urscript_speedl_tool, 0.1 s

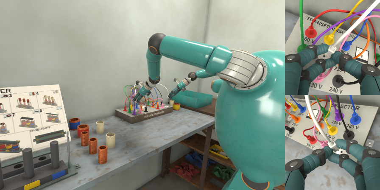R 235 269 1282, -71 70 -1, 30 32 90, 0, tips 0 -8 144, 12 12 147, -12 -2 142. L -21 275 1113, -42 74 53, 55 -26 79, 0, tips 0 7 143, 12 -14 146, -12 1 143. Base. Camera 411, 1 21 98, 100 -5 0

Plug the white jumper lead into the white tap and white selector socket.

speedl(in_tool([-0.046, 0.015, 0.052, -0.04, 0.15, -0.11]), a=5) # right
rq_move(255) # right
set_thumb([0.000, 0.000, 0.000]) # right
set_index([0.000, 0.000, 0.000]) # right
set_middle([0.000, 0.000, 0.000]) # right
speedl(in_tool([-0.042, -0.010, 0.050, -0.07, 0.17, -0.01]), a=5) # left
rq_move(255) # left
set_thumb([0.000, -0.027, -0.016]) # left
set_index([0.000, 0.023, -0.008]) # left
set_middle([0.000, 0.020, -0.010]) # left
set_base([0.000, 0.000, 0.00])
